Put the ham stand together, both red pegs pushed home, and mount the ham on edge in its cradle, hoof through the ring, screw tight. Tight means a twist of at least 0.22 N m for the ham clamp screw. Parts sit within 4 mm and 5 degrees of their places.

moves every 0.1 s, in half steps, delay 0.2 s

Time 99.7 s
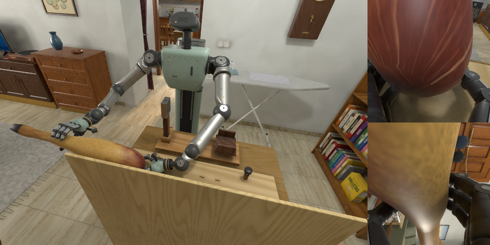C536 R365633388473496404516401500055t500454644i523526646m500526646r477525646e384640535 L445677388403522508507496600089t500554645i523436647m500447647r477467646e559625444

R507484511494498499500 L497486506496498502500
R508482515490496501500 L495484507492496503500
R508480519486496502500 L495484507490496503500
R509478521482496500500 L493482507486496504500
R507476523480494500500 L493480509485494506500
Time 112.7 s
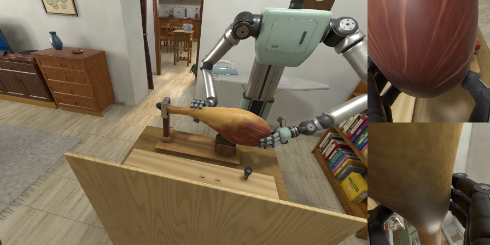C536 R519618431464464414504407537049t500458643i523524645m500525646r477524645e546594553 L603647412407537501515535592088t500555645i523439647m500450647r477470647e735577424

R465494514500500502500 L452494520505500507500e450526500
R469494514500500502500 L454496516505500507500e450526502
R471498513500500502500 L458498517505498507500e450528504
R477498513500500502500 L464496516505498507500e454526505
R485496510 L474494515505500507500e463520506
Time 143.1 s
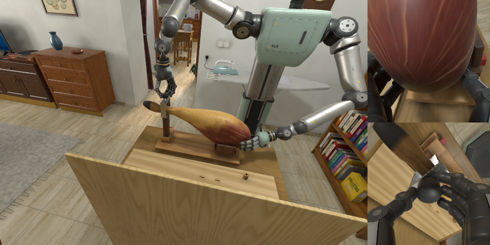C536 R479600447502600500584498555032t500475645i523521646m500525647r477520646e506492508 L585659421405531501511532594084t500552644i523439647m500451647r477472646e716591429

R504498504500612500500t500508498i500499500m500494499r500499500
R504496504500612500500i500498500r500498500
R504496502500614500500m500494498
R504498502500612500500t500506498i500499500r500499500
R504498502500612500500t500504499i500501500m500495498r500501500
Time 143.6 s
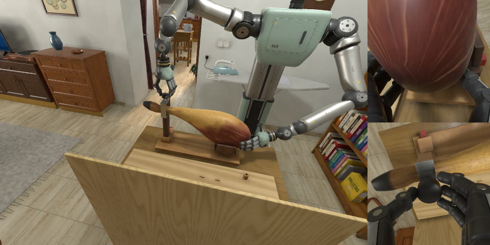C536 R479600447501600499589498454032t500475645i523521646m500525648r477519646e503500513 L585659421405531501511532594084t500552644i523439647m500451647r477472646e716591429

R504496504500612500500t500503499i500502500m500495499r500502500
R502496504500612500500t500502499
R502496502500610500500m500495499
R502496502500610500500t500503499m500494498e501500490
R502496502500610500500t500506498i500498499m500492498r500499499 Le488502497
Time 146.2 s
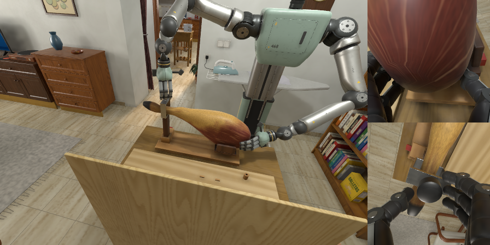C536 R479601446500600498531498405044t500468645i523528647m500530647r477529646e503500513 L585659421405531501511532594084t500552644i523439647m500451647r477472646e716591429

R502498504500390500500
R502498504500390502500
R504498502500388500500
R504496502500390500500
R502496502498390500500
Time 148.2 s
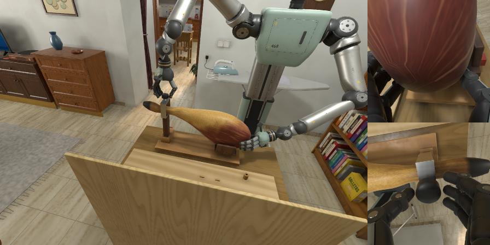C536 R479600446498600501402498520043t500469645i523529646m500530647r477529646e518477492 L585659421405531501511532594083t500552644i523439647m500451647r477472646e716591429

R502496502498478500500
hold
R502496504500500500500
hold
R502498502t500501500i500499500m500497499r500499500
Rt500505500i500495500m500494499r500496500
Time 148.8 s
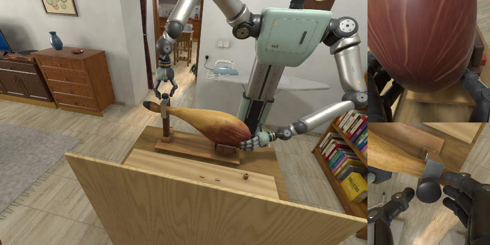C536 R479600447498600500402498481043t500469645i523529646m500530647r477529646e521475489 L585659421405531501511532594083t500552644i523439647m500451647r477472646e716591429

R502498502500502500500
R502496502500504500500t500505500i500495500m500495500r500496500
R504496502500504500500t500500501i500496500m500501500r500496500
R504498502500504500500t500505499i500498500m500498500r500499500
R502498504500508500500t500516495i500494498m500492498r500494499
R502498504500520500500t500525490i500490497m500486496r500490497
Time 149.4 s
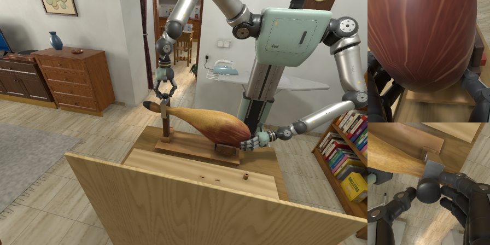C536 R479601446498600501401498484037t500472645i523523646m500526647r477524646e521475489 L585659421405531501511532594083t500552644i523439647m500451647r477472646e716591429

R502496502500536500500t500525490i500489497m500484496r500489497
R498496502500566502500i500491498m500482495r500491498
R496496502500596502500t500518493i500497499r500497499e475522527
R496496504500608500500t500514495i500501501m500486497r500501501
R497496506500612500500t500510497i500504502m500488498r500504502
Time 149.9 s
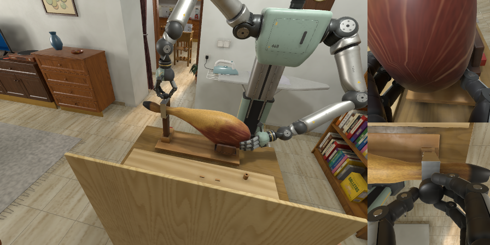C536 R479601446498600502403498524032t500478644i523512643m500528647r477513643e519477491 L585659421405531501511532594083t500552644i523439647m500451647r477472646e716591429

R499496506500614500500t500507498i500505502m500490498r500505502
R499496506500612500500t500505498i500505501m500491498r500505501
R501496506500614500500t500503499i500505501m500492499r500505501
R501496506500612500500m500493499
R500498504500610500500t500506498i500501500m500490498r500501500
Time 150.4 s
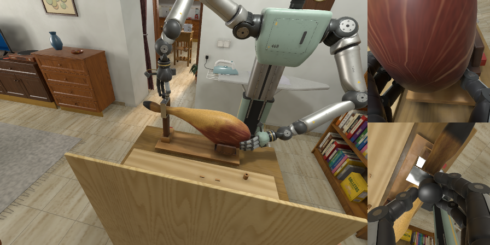C536 R479601446501600502473498596034t500476645i523517645m500527647r477518645e512483500 L585659421405531501511532594083t500552644i523440647m500451647r477472646e716591429

R502498504502610500500t500511497i500498499m500489497r500498499
R504498504502612500500t500512497
R504496504500614500500t500511497
R504496504500614500500t500509497i500499500r500499500
R504496504500610500500t500507498m500492498
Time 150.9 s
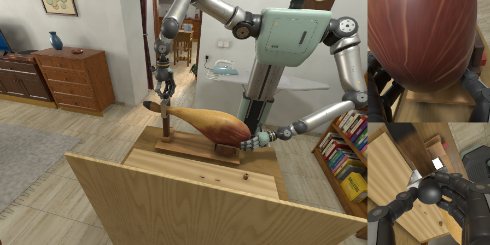C536 R479601447502600501571498570031t500477644i523518645m500525647r477518645e507491506 L585659421405531501511532594083t500552644i523439647m500451647r477472646e716591429

R506496503500610500500t500506499i500501501r500501501
R506496501500612500500t500505499
R504496502500612500500t500505499i500502501m500493499r500502501
R504498502500610500500t500504499m500494499
R504496502500610500500t500502499i500502500r500502500
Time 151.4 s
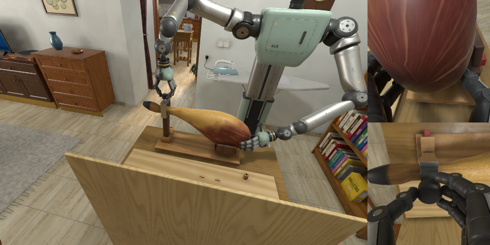C536 R479601447501600499596498472031t500476645i523518646m500525647r477519646e503499512 L585659421405531501511532594083t500552644i523439647m500451647r477472646e716591429

R502496502500612498500i500502500m500495498r500502500
R502498502500612500500t500501500m500496499
R502498504500614500500t500503499m500494498
R502498504500612500500t500506499i500499500m500493499r500499500
R502498504500612500500t500509498i500497500m500492498r500497500e501498490
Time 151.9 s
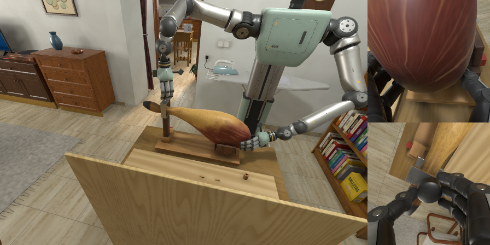C536 R479601446499600498513498401032t500475645i523520646m500525647r477521646e501506515 L585659421405531501511532594083t500552644i523439647m500451647r477472646e716591429

R502498502500612500500r500497499
R502498502500612500500
R500498502500612500500t500505499i500500499m500493499r500501500
R498498502500604500500t500503499i500501500m500494499
R500498504500566500500t500503499i500502500m500495499r500502501
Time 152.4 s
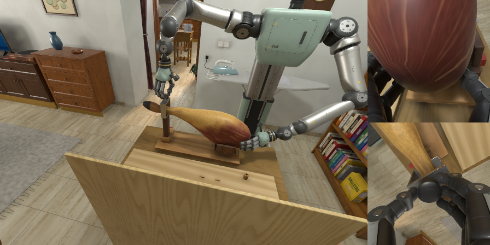C536 R479601446498600500427498432031t500476645i523518646m500525647r477518645e501507514 L585659421405531501511532594083t500552644i523439647m500451647r477472646e716591429

Rt500503499i500502501r500502501
Ri500502501m500496499
hold
Rt500503499m500497499
R500498502500496500500t500501500i500499500m500499500
R500498502500490500500t500499500i500500499m500501500
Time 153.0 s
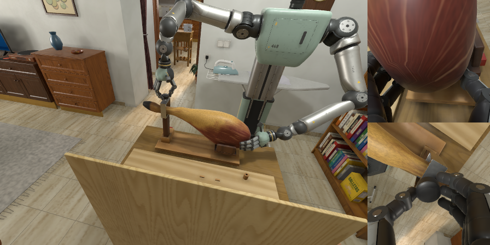C536 R479601446498600500406499465032t500474645i523520646m500524647r477521646e501508514 L585659421405531501511532594083t500552644i523439647m500451647r477472646e716591429

R502498504498472502500
R502498504498450502500i500502500m500502500r500501500
R502498502500422500500t500499500m500502500r500502500e505478491
R504496502500402500500t500497500i500504501m500504500r500504500
R504496502500392500500t500495499i500508500m500505500r500507500
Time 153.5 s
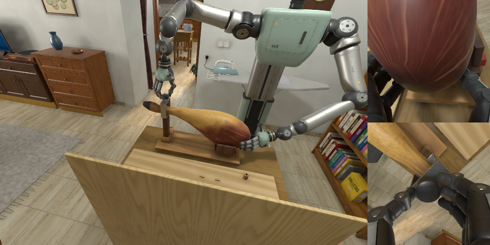C536 R479602446498600499426498433036t500472646i523521646m500525647r477522646e501506514 L585659421405531501511532594083t500552644i523439647m500451647r477472646e716591429

R504496502500388500500m500503500
R502496504500390500500t500498500r500505500 Lm500505499r500501500
R502496504500390500500i500503500
R502498502498388500500t500501500
R502498502498390500500
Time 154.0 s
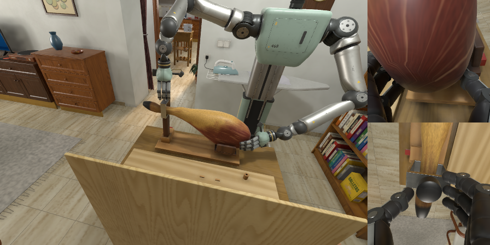C536 R479601446500600499521499402044t500468645i523529646m500529647r477529647e503500512 L585659421405531501511532594083t500552644i523439647m500451646r477472646e716591429

R504498504500392500500
R504496504500390502500
R502496504500390502500
R502496502498392500500
R502498502498390500500
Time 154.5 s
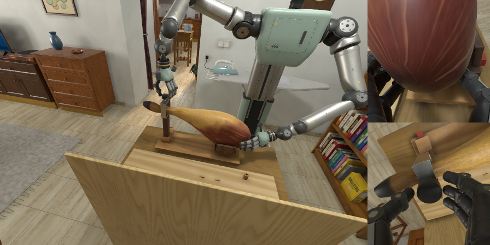C536 R479601446501600499592499460043t500469645i523529646m500529647r477530647e505495509 L585659421405531501511532594083t500552644i523439647m500451646r477472646e716591429

R502498502500388500500
R504496504500390500500
R504496504498392500500
R504496502498390500500
R502498504500390502500
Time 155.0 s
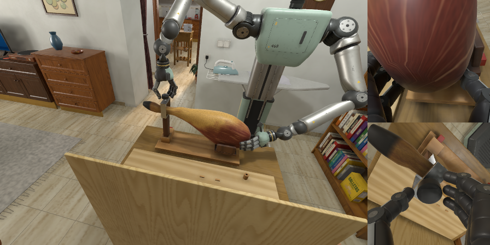C536 R479601446502600501581498558043t500469645i523529646m500529647r477530647e509487503 L585659421405531501511532594083t500552644i523439647m500451646r477472646e716591429

R502498502500390502500
R504496502498390500500e517484472
R504496504498388500500e509494487
R502498504498390500500e503500492
R502498504500390500500e501502492
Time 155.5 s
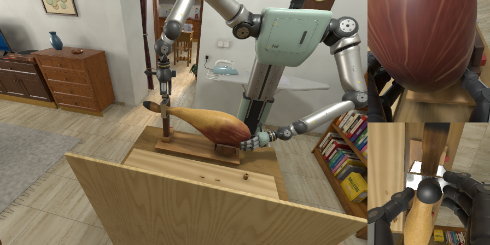C536 R479601446501600502490498599043t500469645i523529646m500529647r477530647e515480495 L585659421405531501511532594083t500552644i523439647m500451646r477472646e716591429

R502498504500390500500e500502496
R504498502500392500500
R504496502498390500500e516488478
R504496502498390500500
R502496504498396500500
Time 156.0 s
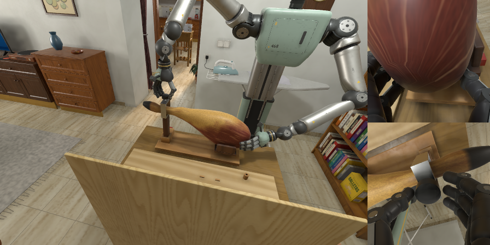C536 R479601446499600502409498541043t500469645i523529646m500529647r477530647e516479493 L585659421405531501511532594083t500552644i523439647m500451646r477472646e716591429

R502498504500438500500
R502498502500478500500
hold
hold
R504496504t500502500i500499501m500498500r500498500
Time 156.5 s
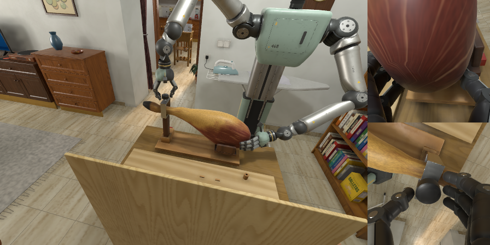C536 R479601446499600501402499482043t500469645i523529646m500529647r477530647e520476489 L585659421405531501511532594083t500552644i523439647m500451646r477472646e716591429

Rt500505500i500496501m500494500r500495500
R502496504500504502500t500505500
R502496504t500505500i500494500m500495500r500495500
R504496502500504500500t500502499i500498499m500498499r500499500
R502496502500508500500t500512496i500494498m500493498r500495499
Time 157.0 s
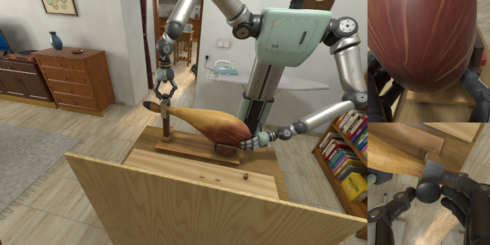C536 R479601446498600501401498484035t500472645i523526647m500525647r477525647e520476489 L585659421405531501511532594083t500552644i523439647m500451646r477472646e716591429

R502498504500520500500t500521492i500490497m500487496r500491497
R502496504500536500500t500525490i500489496m500485495r500488496
R500496502500566500500t500522491r500492497
R498496504500596500500t500519493i500495499m500481495r500495499
R496496504500610502500t500515495i500499501m500483496r500499501
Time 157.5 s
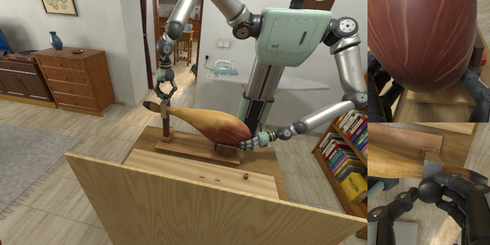C536 R479601446499600501400499506031t500478644i523515643m500526647r477515643e519476490 L585659421405531501511532594083t500552644i523439647m500451646r477472646e716591429

R496496504500612502500t500513496i500501501m500486497r500502501
R499496506500614500500t500511497i500502501m500488497r500503501
R499496506500614500500t500508498i500504502m500489498r500504502
R499496506500612500500t500506499i500505502m500491498r500505502
R501496506500614500500t500505499
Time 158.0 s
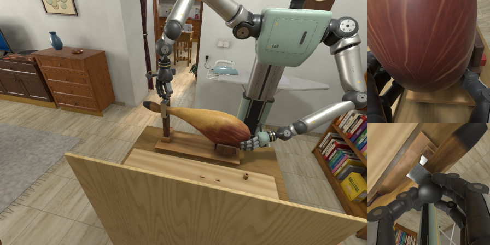C536 R479601446500600502463498593032t500476644i523515644m500526647r477515644e512483499 L585659421405531501511532594083t500552644i523440647m500451646r477472646e716591429

R501496506502614500500t500504499i500504501m500493498r500504501
R501498506502612500500t500503499
R503498506500612500500t500502499i500503500r500503500
R503496506500610500500t500503499m500493498
R503496506502610500500t500506499i500499500m500492499r500499500
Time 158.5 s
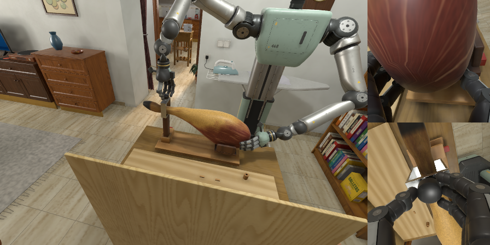C536 R479601447502600501556498583033t500475645i523520646m500525647r477520646e508490505 L585659421405531501511532594083t500552644i523440647m500451646r477472646e716591429

R504498504502612500500t500510497i500497499m500490497r500497499
R504498502500610500500t500514496i500495499m500488497r500495499 Li500505501m500506501
R504498502500612500500t500512496i500497499
R504496504500612500500t500510497m500489497r500498500
R504496504500610500500t500508498i500501500m500491498r500501500
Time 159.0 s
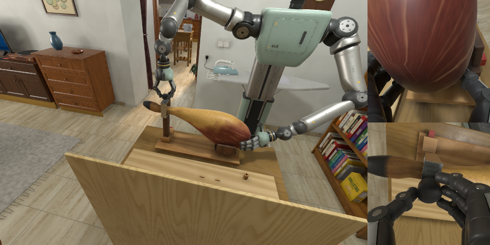C536 R479602447502600499600498492031t500476645i523518645m500525647r477518645e504498511 L585659421405531501511532594083t500552644i523439647m500451646r477472646e716591429

R504496502500612500500t500506499i500502501m500492499r500502501
R504496502500612500500t500504499i500503501r500503501
R504496502500610500500t500503499m500493498r500503501
R504498502500610500500t500502499m500493498
R502498502500610500500i500502500m500494498r500502500
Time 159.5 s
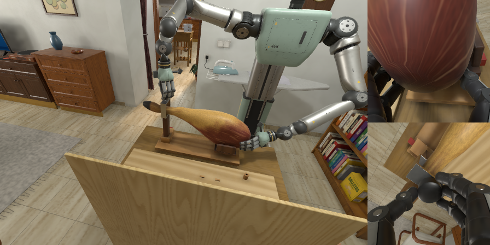C536 R479602447500600498542498409032t500476645i523519646m500526648r477519646e502504515 L585659421405531501511532594083t500552644i523439647m500451647r477472646e716591429

R502496502500612498500
R502498504500612500500t500506499i500500501m500492498r500499500e501498488
R500498504500614500500t500509498i500498500m500491498r500498500
R500496504500612500500t500511497i500496499m500490497r500497499
R500496504500604500500t500509497i500497499
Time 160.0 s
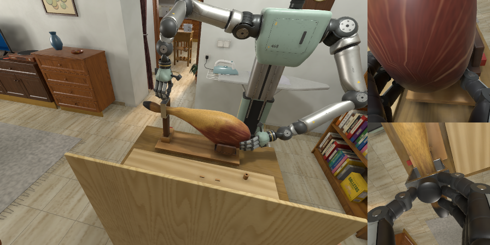C536 R479602446498600499434498425032t500475645i523520646m500525647r477520646e501507514 L585659421405531501511532594083t500552644i523439647m500451647r477472646e716591429

R500496504500564500500t500507498i500499500m500492498r500500499
R500496504500522500500t500505498i500502500m500493498r500501500
R500496504t500504499r500502501
Rm500494499
Rt500504499 Lt500485500i500507501m500507500r500502500
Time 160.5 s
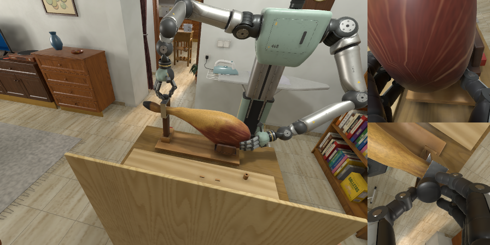C536 R479602446498600500406499466032t500475645i523519646m500525647r477519645e501508514 L585659421405531501511532594083t500552644i523439647m500451647r477472646e716591429

R500496504500496500500t500502500i500500501m500498500r500499500 Lt500476499i500513502m500512500r500507499
R500496504500488500500t500500499i500499500m500501500r500499499 Lt500469496i500517501m500516499r500510498
R500498504500470502500t500499500i500500499r500500499 Lt500469496m500517499r500510498
R502498504500450502500i500501500m500502500 Lt500467495i500520501m500519499r500510498
R504496502498424500500t500499500i500502500r500502500 Lm500519499
R504496502498402500500t500497500i500504501m500504500r500504501 Lr500508498
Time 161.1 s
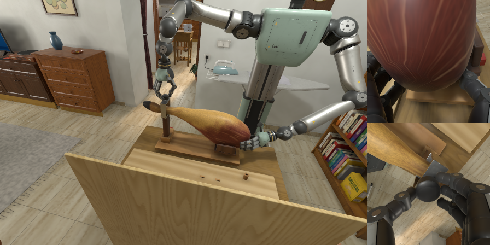C536 R479602446498600500410498456035t500473645i523519645m500525647r477519645e501507514 L585660421405531501511532594081t500550645i523440647m500451646r477475646e716591429

R502498504500392500500t500495500i500508501m500505500r500507501 Lr500506498
R502496504500388500500m500503500r500507501e503488490
R502496502500390500500t500498499i500506500m500501499r500506500
R502498502500392500500i500503500r500504500
R502498504500390502500i500502500
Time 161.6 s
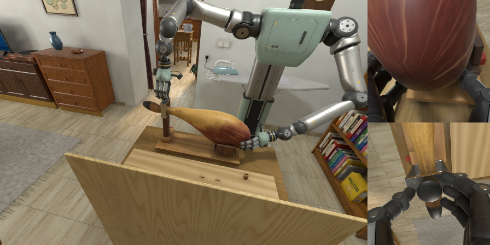C536 R479602446499600499478498402043t500469645i523526646m500530647r477525646e501505514 L585660421405532501512532594079t500549644i523440647m500452647r477477645e716591429

R504496504498390500500
R504496502498390500500
R502498504500392500500
R502498504500392502500
R502496502500392502500
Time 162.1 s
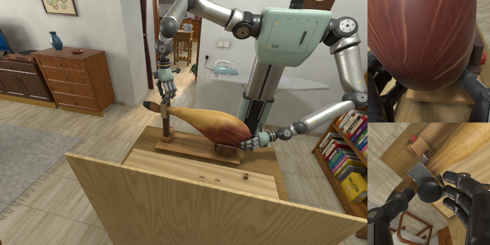C536 R479602446501600498580498440043t500469644i523529646m500529646r477529646e504498511 L585660421405532501512532594079t500548644i523440647m500452647r477478645e716591429

R504496502500388500500
R504498504500390500500
R502498504498392500500 Li500520501m500519498r500504499
R502496504498392500500
R504496504500390500500
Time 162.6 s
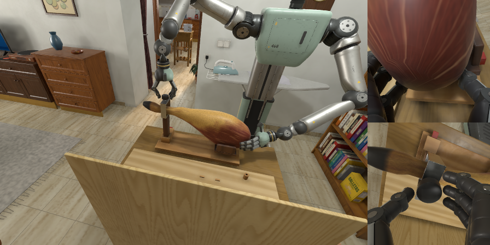C536 R479602446502600500596498529043t500469644i523529646m500529646r477529646e507492506 L585660421405532501512532594079t500548644i523440647m500452647r477478645e716591429

R504498502500392500500
R504498502498392500500
R502496502498398500500
R502496504498436500500
R502498504500478502500
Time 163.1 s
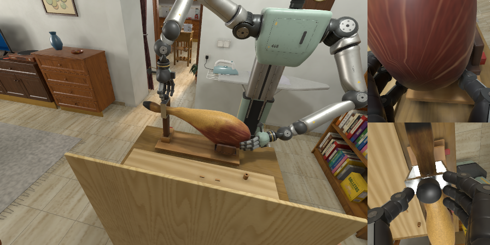C536 R479602446502600502525498597043t500469644i523529646m500529646r477529646e512484499 L585660421405532501512532594079t500549644i523441647m500452646r477478645e716591429

hold
hold
R502496498t500503500i500497500m500497500r500497500
R502498496t500506500i500494500m500493500r500494500
R502498498498502500500t500509500i500491500m500490500r500491500
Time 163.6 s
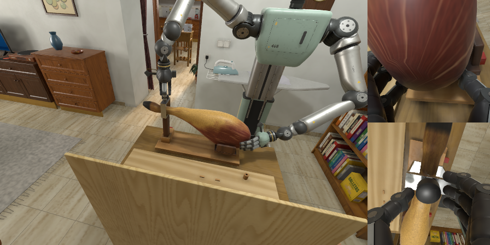C536 R479602446500600502496498600043t500469644i523529646m500529646r477529646e513482497 L585660421405532501512532594079t500548644i523441647m500452646r477478645e716591429

R502498500498504500500t500511500i500489500m500501500r500489500
R502496502500504500500t500501500i500501500m500499499r500501500
R502498502500504500500t500508497i500498499m500492498r500499499
R502498502500506500500t500516493i500494497m500484496r500495497
Rt500522490i500489496m500482495r500490496
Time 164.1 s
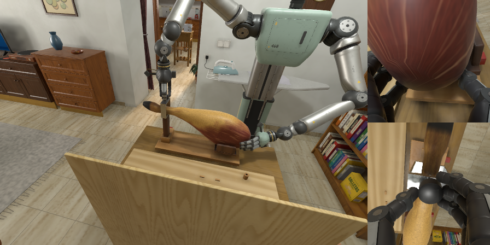C536 R479602446501600502498498600034t500477645i523520646m500528647r477520646e513482496 L585660421405532501512532594079t500548644i523441647m500452646r477478645e716591429

R502496504500504500500t500520491i500492497m500482495
R502496504500512500500t500519493i500494499m500478494r500493499
R500496504498548500500t500513496i500500501m500480496r500497501 Li500519501r500503500
R500496504498584500500m500480495
R499496506500600500500t500514495
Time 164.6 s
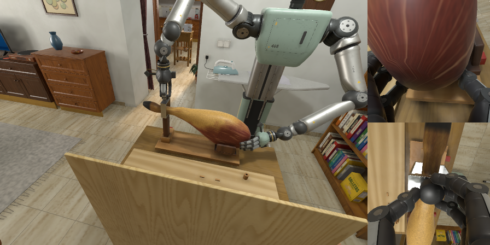C536 R479602445501600502505497600030t500480643i523512643m500528647r477515643e513483496 L585660421405532501512532594078t500548644i523441647m500452646r477478645e716591429

R500498504500606500500t500517493i500499499m500479494r500497498
R500498504500604500500t500520492i500497499m500478494r500495498
R501496506500604500500t500522490i500496498m500476492r500494497
R501496506500606500500
R503496506500606500500t500523490i500496499m500474492r500492497
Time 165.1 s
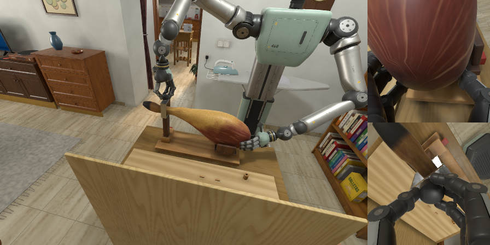C536 R478602446502600501581498558030t500480644i523511643m500527647r477514644e508490504 L585660421405532501512532594078t500548644i523441647m500452646r477478646e716591429

R502496504500604502500i500498500
R502496504500598502500
R502496504500562500500
R502496504500522500500
Rm500472491r500491497
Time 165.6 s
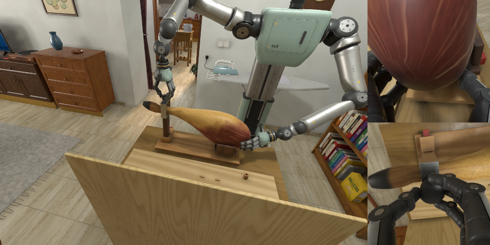C536 R478602446502600499594498465029t500481644i523508643m500528647r477514644e504498510 L586660421405532501512532594078t500548644i523441647m500452646r477478646e716591429

R502496502
R502496502500508502500
R500496504500540502500
R501496506500566500500
R501496506500550500500
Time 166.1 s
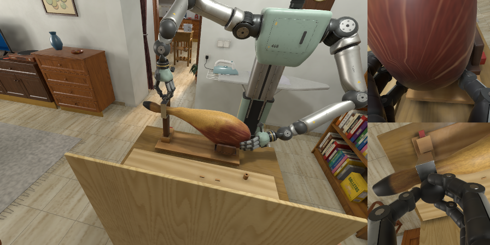C536 R478602447501600499588498452029t500481644i523508642m500528648r477514644e503499511 L586660421405532501512532594078t500548644i523441647m500452646r477478646e716591429

Ri500500501m500470490r500490497
R500496502500506502500
Rt500521490m500468489r500495498
Rr500498499
hold
